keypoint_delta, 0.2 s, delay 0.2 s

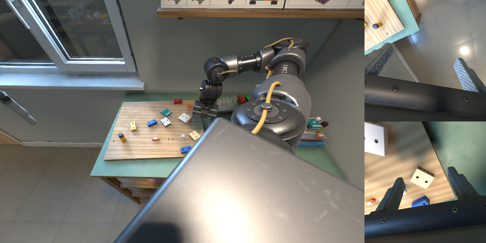R 99 553 455, -8 100 -1, 97 8 -21, 76. L -404 249 166, 0 100 0, -62 0 -79, 110. Base. Head -52 50. Camera 660, 0 77 64, 100 0 0

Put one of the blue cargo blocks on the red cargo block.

R420528397517508465520494536 L499501500500499501500499501 B500500500
